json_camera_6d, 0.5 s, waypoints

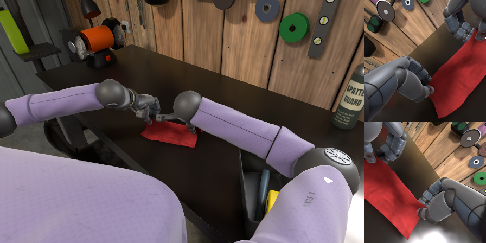R 36 15 702, 11 68 72, 19 -73 66, 1, tips 17 23 105, 26 40 106, 7 40 106. L -102 -12 751, 12 68 72, -50 67 -55, 0, tips 17 -24 105, 26 -39 106, 7 -39 106. Camera 1382, -4 -80 -59
{"right": {"position": [0.036, 0.015, 0.702], "rotation": [-0.976, -0.065, 0.209, 0.190, -0.726, 0.661], "gripper": 0.001, "thumb": [0.017, 0.023, 0.105], "index": [0.026, 0.040, 0.106], "middle": [0.007, 0.040, 0.106]}, "left": {"position": [-0.102, -0.012, 0.751], "rotation": [0.859, 0.293, -0.420, -0.499, 0.667, -0.553], "gripper": 0.000, "thumb": [0.017, -0.024, 0.105], "index": [0.026, -0.039, 0.106], "middle": [0.007, -0.039, 0.106]}}

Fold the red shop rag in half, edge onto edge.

{"right": {"position": [0.060, -0.031, 0.705], "rotation": [-0.970, -0.039, 0.241, 0.151, -0.871, 0.467], "gripper": 0.000, "thumb": [0.018, 0.039, 0.101], "index": [0.026, 0.030, 0.101], "middle": [0.007, 0.035, 0.104]}, "left": {"position": [-0.078, -0.060, 0.752], "rotation": [0.869, 0.315, -0.380, -0.453, 0.816, -0.359], "gripper": 0.000, "thumb": [0.018, -0.039, 0.101], "index": [0.026, -0.031, 0.101], "middle": [0.007, -0.035, 0.104]}}
